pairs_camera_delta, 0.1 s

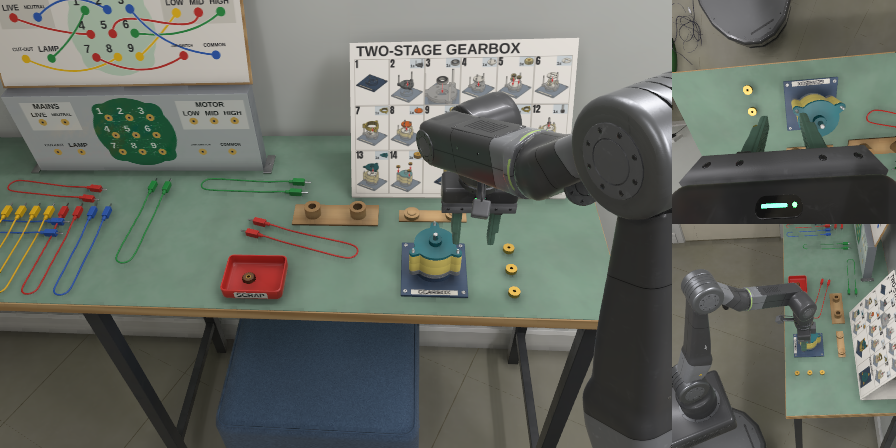R 224 19 1000, 8 70 71, -99 -1 12, 44. Base. Camera 861, -8 -70 -71

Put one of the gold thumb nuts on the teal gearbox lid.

position x=+45 y=+16 z=-16 rotation rx=-0.1 ry=+0.2 rz=-0.1 grip=-14 | base forward=+0 left=+0 turn_left=+0.0
